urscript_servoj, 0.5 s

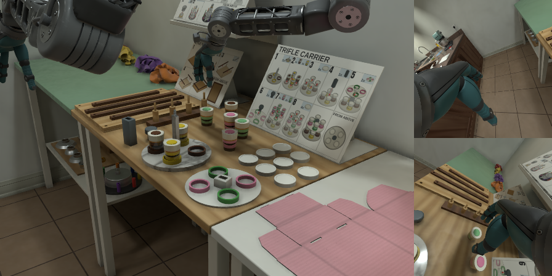R joints -16 26 -4 105 -6 -62 55, 423 -392 181, -1 0 -100, 80 -60 -1, 69, tips 15 5 125, 24 89 126, 7 89 125, -10 40 66. L joints 28 15 -32 82 9 -66 31, 632 148 282, 0 0 -100, -100 0 0, 96, tips 15 12 123, 21 -106 124, 4 -106 125, -13 -107 122. Torso joints 768. Base. Camera -246 750 551, 46 -79 -40, -87 -50 -1
servoj([-0.2860, 0.4463, -0.0614, 1.8298, -0.1031, -1.0840, 0.9577]) # right
rq_move(72) # right
set_thumb([0.015, 0.005, 0.125]) # right
set_index([0.024, 0.089, 0.126]) # right
set_middle([0.007, 0.089, 0.125]) # right
set_ring([-0.010, 0.040, 0.066]) # right
servoj([0.4873, 0.2656, -0.5605, 1.4234, 0.1499, -1.1502, 0.5397]) # left
rq_move(0) # left
set_thumb([0.015, 0.012, 0.123]) # left
set_index([0.021, -0.106, 0.124]) # left
set_middle([0.004, -0.106, 0.125]) # left
set_ring([-0.013, -0.107, 0.122]) # left
set_torso([0.768])
set_base([0.000, 0.000, 0.0000])

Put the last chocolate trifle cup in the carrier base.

servoj([-0.2624, 0.4756, 0.0755, 1.5629, -0.0652, -0.9387, 1.0395]) # right
set_thumb([0.015, 0.005, 0.124]) # right
set_index([0.024, 0.089, 0.125]) # right
set_ring([-0.010, 0.040, 0.065]) # right
servoj([0.4879, 0.2663, -0.5602, 1.4255, 0.1499, -1.1531, 0.5395]) # left
set_torso([0.767])
